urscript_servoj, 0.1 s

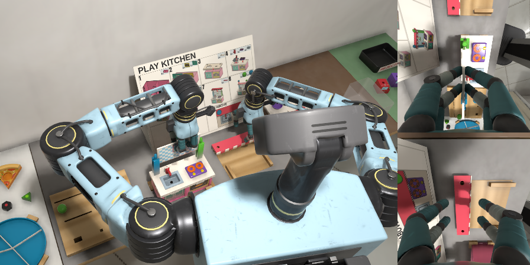R joints 71 28 -84 80 -106 84 36, 521 -119 75, 0 0 -100, -96 -27 0, 51, tips 19 -34 131, 19 34 131, -19 34 131, -19 -34 131. L joints 83 42 -83 115 84 -94 89, 417 119 184, 2 1 -100, -96 -28 -2, 0, tips 19 7 130, 19 -7 131, -19 -7 131, -19 7 130. Torso joints 705. Base. Camera -221 255 1109, 58 -16 -80, -18 -98 7
servoj([1.2446, 0.4914, -1.4675, 1.4024, -1.8440, 1.4708, 0.6317]) # right
rq_move(138) # right
set_thumb([0.019, -0.034, 0.131]) # right
set_index([0.019, 0.034, 0.131]) # right
set_middle([-0.019, 0.034, 0.131]) # right
set_ring([-0.019, -0.034, 0.131]) # right
servoj([1.4407, 0.7306, -1.4552, 2.0062, 1.4685, -1.6395, 1.5459]) # left
rq_move(255) # left
set_thumb([0.019, 0.007, 0.130]) # left
set_index([0.019, -0.007, 0.131]) # left
set_middle([-0.019, -0.007, 0.131]) # left
set_ring([-0.019, 0.007, 0.130]) # left
set_torso([0.705])
set_base([0.000, 0.000, 0.0000])

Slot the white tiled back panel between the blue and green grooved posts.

rq_move(136) # right
set_ring([-0.019, -0.035, 0.131]) # right
servoj([1.3740, 0.7330, -1.5022, 2.0017, 1.3835, -1.5741, 1.5431]) # left
rq_move(254) # left
set_thumb([0.019, -0.004, 0.125]) # left
set_index([0.020, 0.012, 0.121]) # left
set_middle([-0.019, 0.011, 0.120]) # left
set_ring([-0.019, -0.011, 0.120]) # left
set_base([0.000, 0.000, 0.0001])
